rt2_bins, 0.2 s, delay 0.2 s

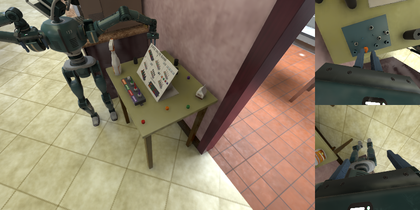R 279 -138 360, -1 0 -100, 0 -100 0, 110. L 99 737 119, 25 -7 -97, -27 -96 0, 19. Base. Camera 1412 316 907, -59 21 -78, 33 94 1

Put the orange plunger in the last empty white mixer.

0 128 128 128 128 128 128 0 128 128 128 128 128 128 211 128 128 128
